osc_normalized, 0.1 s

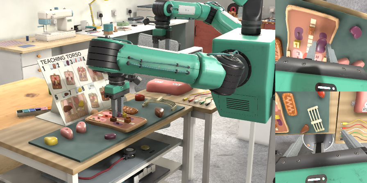R 480 -142 1035, 0 0 -100, 0 -100 0, 110. L 521 190 852, 0 1 -100, 8 100 1, 26. Camera -296 1529 1411, 46 -84 -29, -88 -47 0

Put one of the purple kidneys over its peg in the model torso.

[0.000, 0.000, 0.000, 0.000, 0.000, 0.000, -1.00, -0.027, -0.125, 0.000, -0.004, 0.002, -0.030, 0.59]
